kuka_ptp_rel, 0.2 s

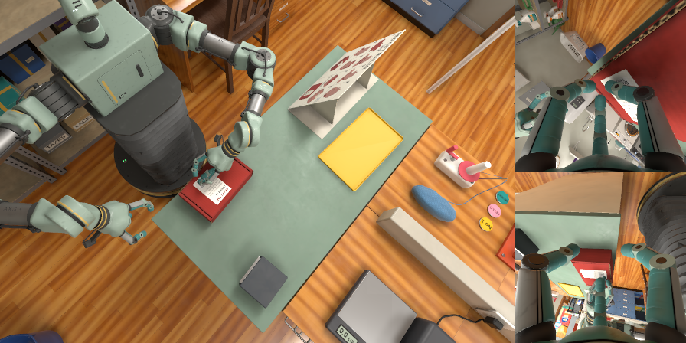R joints 136 58 -124 106 -83 82 47, 480 -279 1030, 19 31 -93, -85 52 0, 70, tips 0 -43 147, 37 21 147, -37 21 147. L joints 89 27 -84 90 -76 70 111, 491 -52 957, -19 -72 -67, 17 65 -75, 17, tips 0 17 146, 14 -8 147, -14 -8 147. Torso joints 272. Base. Camera 751 -182 1919, -13 28 -95, 73 68 10

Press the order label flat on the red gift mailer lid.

R: PTP_REL {A1 0.14, A2 -0.08, A3 0.05, A4 0.02, A5 0.03, A6 0.13, A7 0.06}
R: GRIP(70.2)
L: PTP_REL {A1 4.68, A2 4.81, A3 -2.44, A4 4.16, A5 0.52, A6 1.00, A7 3.01}
L: GRIP(53.2)
L: SET_thumb({thumb_x 0.0, thumb_y 16.9, thumb_z -0.9})
L: SET_index({index_x 14.7, index_y -8.4, index_z 0.0})
L: SET_middle({middle_x -14.8, middle_y -7.5, middle_z 0.0})
SET_torso({t1 -1.0})
